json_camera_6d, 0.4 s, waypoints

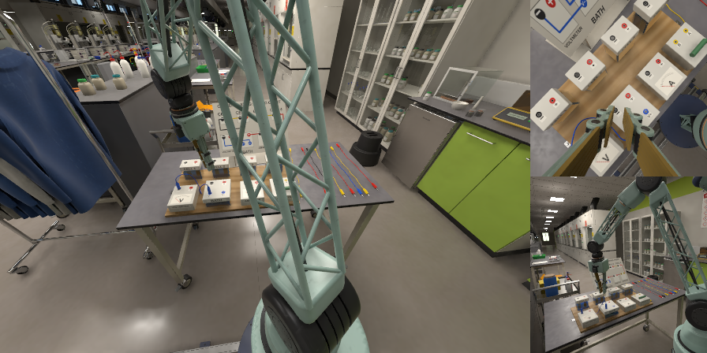R -250 -56 779, 10 70 71, 66 49 -57, 21. Base. Camera 645, 0 -78 -63
{"arm": {"position": [-0.250, -0.056, 0.779], "rotation": [0.744, -0.525, 0.413, 0.660, 0.486, -0.572], "gripper": 0.021}, "base": [0.000, 0.000, 0.000]}

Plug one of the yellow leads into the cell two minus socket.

{"arm": {"position": [-0.094, -0.037, 0.802], "rotation": [0.488, -0.419, 0.766, 0.869, 0.314, -0.382], "gripper": 0.021}, "base": [0.000, 0.000, 0.000]}
